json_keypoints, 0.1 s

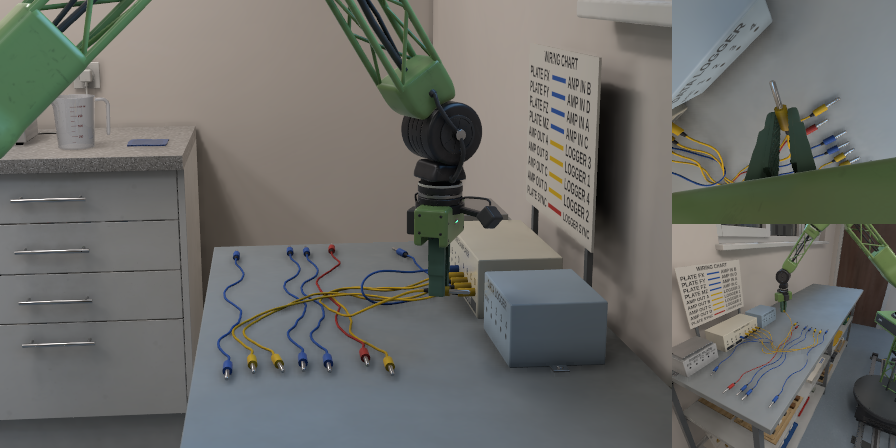R 822 -185 94, -1 0 -100, -84 -55 0, 12. Base. Camera -197 -1272 538, 59 77 -22, 79 -61 -1
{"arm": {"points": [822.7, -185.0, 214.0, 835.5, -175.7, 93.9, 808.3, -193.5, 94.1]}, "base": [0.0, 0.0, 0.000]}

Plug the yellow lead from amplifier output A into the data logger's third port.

{"arm": {"points": [842.0, -193.3, 190.7, 848.2, -185.9, 70.7, 834.5, -200.4, 70.7]}}
